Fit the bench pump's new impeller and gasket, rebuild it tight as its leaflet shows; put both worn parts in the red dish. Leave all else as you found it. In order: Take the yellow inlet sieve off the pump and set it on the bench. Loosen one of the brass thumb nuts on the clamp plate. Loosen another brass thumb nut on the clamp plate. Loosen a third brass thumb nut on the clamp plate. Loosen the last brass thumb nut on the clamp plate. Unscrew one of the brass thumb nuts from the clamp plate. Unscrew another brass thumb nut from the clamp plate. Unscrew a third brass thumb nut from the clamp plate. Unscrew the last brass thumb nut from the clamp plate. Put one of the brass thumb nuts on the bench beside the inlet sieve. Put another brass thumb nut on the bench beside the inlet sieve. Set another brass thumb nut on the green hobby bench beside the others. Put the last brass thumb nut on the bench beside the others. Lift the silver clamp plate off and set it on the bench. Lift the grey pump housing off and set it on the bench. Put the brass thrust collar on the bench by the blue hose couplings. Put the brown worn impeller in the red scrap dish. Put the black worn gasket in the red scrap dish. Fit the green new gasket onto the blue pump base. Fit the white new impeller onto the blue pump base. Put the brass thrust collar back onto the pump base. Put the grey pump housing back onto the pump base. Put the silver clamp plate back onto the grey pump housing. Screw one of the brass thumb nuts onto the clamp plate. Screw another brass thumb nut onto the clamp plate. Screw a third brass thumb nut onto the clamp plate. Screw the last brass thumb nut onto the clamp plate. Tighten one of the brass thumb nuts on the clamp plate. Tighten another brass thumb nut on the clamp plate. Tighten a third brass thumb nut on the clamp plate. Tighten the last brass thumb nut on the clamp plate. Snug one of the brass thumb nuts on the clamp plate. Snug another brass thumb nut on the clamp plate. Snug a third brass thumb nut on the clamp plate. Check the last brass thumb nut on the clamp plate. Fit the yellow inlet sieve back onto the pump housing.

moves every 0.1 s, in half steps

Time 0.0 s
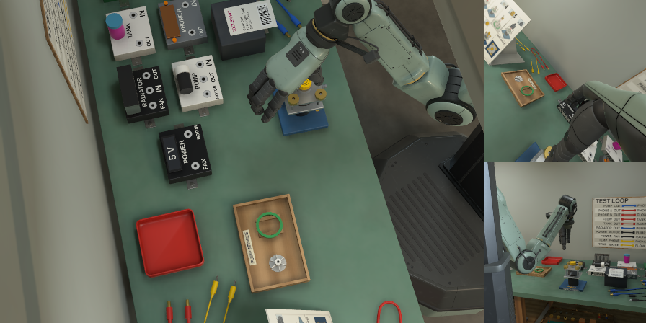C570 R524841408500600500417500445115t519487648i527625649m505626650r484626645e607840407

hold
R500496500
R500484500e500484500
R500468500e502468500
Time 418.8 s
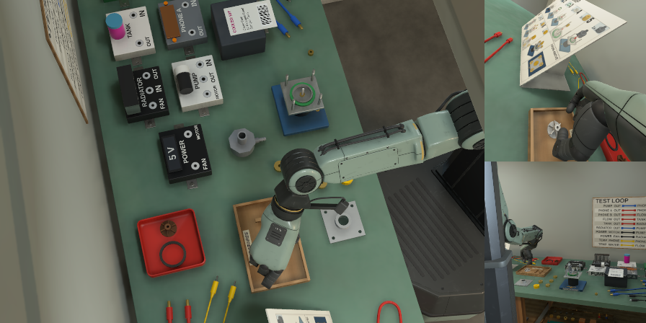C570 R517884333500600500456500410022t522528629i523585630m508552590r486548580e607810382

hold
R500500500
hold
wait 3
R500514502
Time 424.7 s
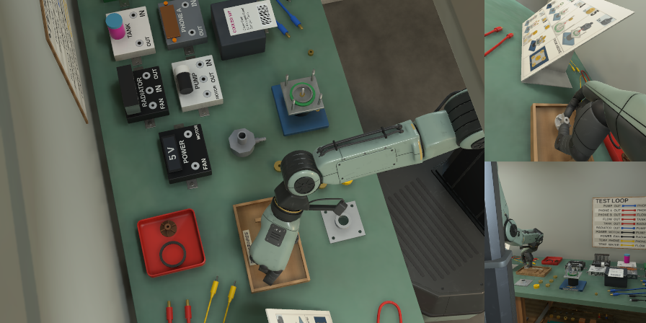C570 R517889334500600500456500410007t522536629i524572631m508553580r486550571e607810382

R500488500
hold
hold
hold
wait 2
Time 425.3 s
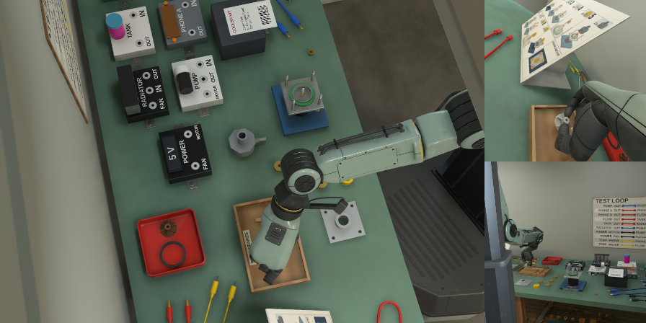C570 R517887334500600500456500410007t522536629i524572631m508553580r486550571e607810382

R497480510500508500500
R491460521500520500500
R485446539500530500500
R481438554500536500500t501503499
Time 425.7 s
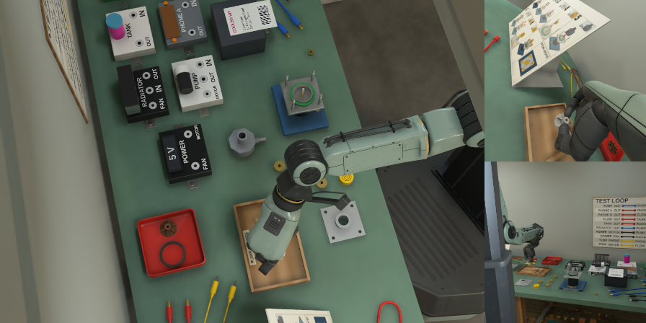C570 R515879338500600500444500417007t522536629i524572631m508553580r486550571e611811384

R476436564500540498500t501504498i501495497m500500499r500501499
R471438571500544498500i501494497m500501497r500501498
R471442577502544500500t501505498r500501497
R470446581502544500500t500506498i501493497m500501497
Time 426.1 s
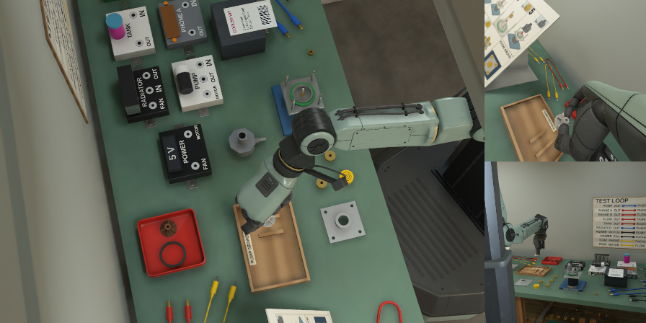C570 R510867352500600499423500437007t523536629i524572631m508553578r486551570e616812387

R470450581502544498500r500501498
R470454583502544498500t500507497
R465458586502544500500t501507497i501493497
R465464586502544500500
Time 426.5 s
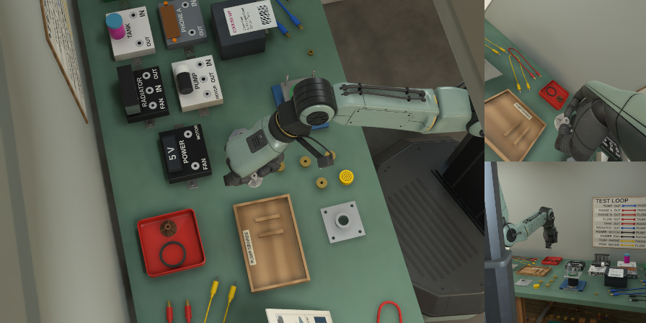C570 R502855373500600499405500470008t522536630i524571631m508554576r486552567e614812389

R468474583502540500500
R473488575502536500500
R479504554502528500500
R486514533502518500500
